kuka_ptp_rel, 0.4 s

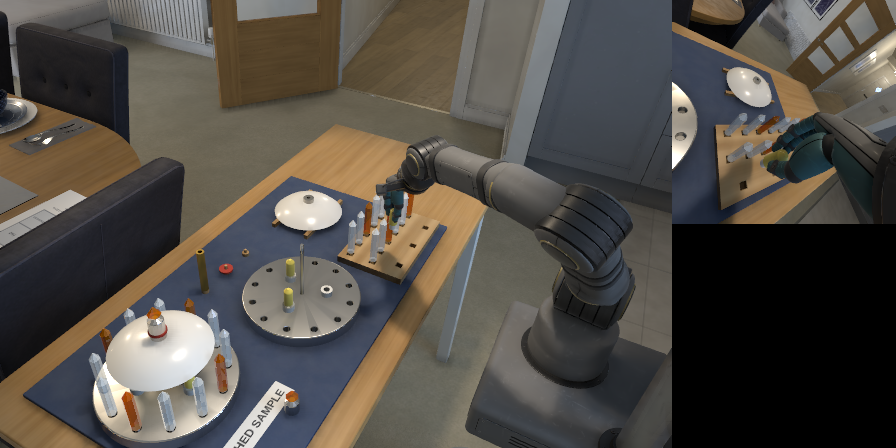R joints -82 41 -103 122 30 38 19, 443 -90 984, 0 -1 -100, 63 -78 1, 11, tips 13 26 104, 20 49 105, 6 51 105. Torso joints 509. Base. Camera 143 774 1607, 36 -72 -59, -88 -47 4

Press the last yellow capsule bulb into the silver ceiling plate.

PTP_REL {A1 0.47, A2 7.34, A3 9.38, A4 -9.32, A5 2.64, A6 5.22, A7 10.38}
GRIP(0.0)
